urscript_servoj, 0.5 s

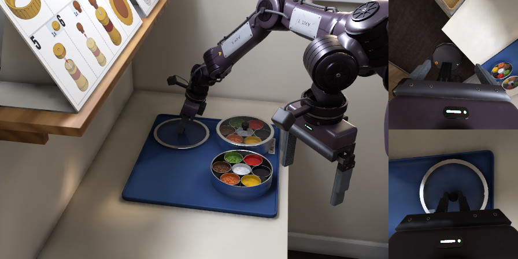R joints 0 92 -77 53 2 25 -49, 196 -815 37, 26 -22 -94, -65 -76 0, 23. L joints 156 -3 -123 105 -32 54 -152, 369 -72 397, 0 0 -100, 0 -100 0, 110. Torso joints 757. Base. Camera 880 387 908, -44 -72 -54, -86 52 1
servoj([-0.0014, 1.6024, -1.3424, 0.9293, 0.0435, 0.4449, -0.8586]) # right
rq_move(202) # right
servoj([2.7218, -0.0524, -2.1457, 1.8401, -0.5654, 0.9421, -2.6549]) # left
rq_move(0) # left
set_torso([0.757])
set_base([0.000, 0.000, 0.0000])

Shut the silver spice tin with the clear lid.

servoj([-0.0036, 1.8341, -1.3893, 1.1858, 0.0919, 0.4102, -0.7892]) # right
rq_move(255) # right
servoj([2.7220, -0.0513, -2.1460, 1.8410, -0.5652, 0.9417, -2.6551]) # left
set_base([0.000, 0.000, 0.0002])
